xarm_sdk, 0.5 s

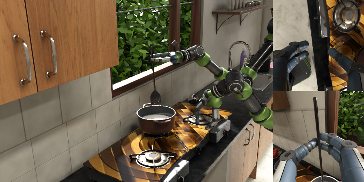R 741 154 1279, 98 21 -6, 21 -98 0, 0, tips 0 -8 144, 12 8 146, -12 8 146. L 463 400 1051, 27 13 -95, 84 -51 17, 41, tips 0 30 146, 12 -28 147, -12 -28 146. Base. Camera 392 1698 1638, 26 -91 -32, -96 -26 -4
right.set_servo_cartesian([740.7, 153.7, 1278.6, 178.6, -86.6, 13.6])
right.set_gripper_position(0)
right.move_thumb(0.0, -7.6, 144.4)
right.move_index(11.5, 8.4, 146.2)
right.move_middle(-11.5, 8.3, 146.2)
left.set_servo_cartesian([462.6, 399.9, 1051.0, 169.8, -14.6, 61.5])
left.set_gripper_position(273)
left.move_thumb(0.0, 29.5, 145.7)
left.move_index(11.5, -28.3, 147.0)
left.move_middle(-11.5, -28.0, 146.4)
base.move(0.0, 0.0, 0.0)

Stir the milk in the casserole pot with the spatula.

right.set_servo_cartesian([740.5, 154.1, 1205.2, 178.1, -86.6, 14.0])
right.move_thumb(0.0, 13.7, 133.1)
right.move_index(11.5, -12.6, 135.2)
right.move_middle(-11.5, -13.5, 134.3)
left.set_servo_cartesian([462.2, 399.3, 1051.4, 169.8, -14.7, 61.4])
left.set_gripper_position(272)
left.move_thumb(0.0, 29.4, 145.7)
left.move_index(11.5, -29.0, 147.0)
left.move_middle(-11.5, -27.9, 146.5)
